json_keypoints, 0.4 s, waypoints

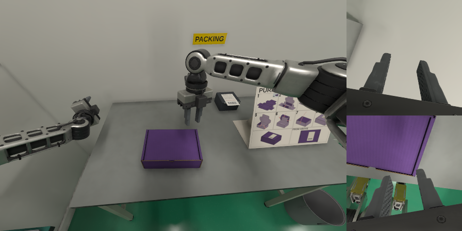R 444 -73 214, -21 0 -98, 42 -90 -9, 36. L 593 398 177, 93 32 -19, 12 23 97, 40. Base. Head 0 45. Camera 121 0 562, 71 0 -71, 0 -100 0
{"right": {"points": [468.6, -72.3, 331.1, 431.9, -47.5, 216.1, 455.5, -97.6, 211.2]}, "left": {"points": [481.1, 359.5, 199.7, 596.1, 404.5, 205.7, 588.9, 390.8, 147.7]}, "base": [0.0, 0.0, 0.000], "head": [0.001, 0.784]}

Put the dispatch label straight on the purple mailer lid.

{"right": {"points": [468.6, -72.1, 331.2, 431.9, -47.4, 216.3, 455.4, -97.4, 211.4]}, "left": {"points": [481.1, 359.3, 199.8, 596.2, 404.2, 205.8, 588.9, 390.5, 147.9]}, "base": [0.0, 0.0, -0.060]}
